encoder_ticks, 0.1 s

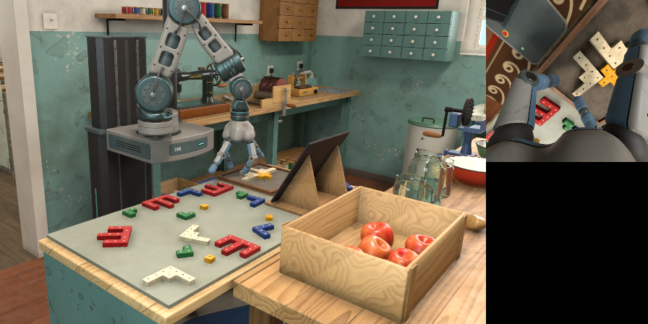R joints 44 -90 13 137 0 30 46, 364 76 60, 0 0 -100, 100 -1 0, 43, tips 0 -31 157, 124 0 139, 0 31 157, -124 0 138. Torso joints 590. Base. Camera 1306 -1052 507, -61 74 -28, 77 64 3
2545,1028,2193,3611,2047,2391,2575,43,0,-31,157,124,0,139,0,31,157,-124,0,138,590,0,0,2048

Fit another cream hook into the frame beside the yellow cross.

2542,1030,2216,3613,2048,2367,2575,43,0,-31,157,123,0,139,0,31,157,-123,0,138,590,0,0,2048
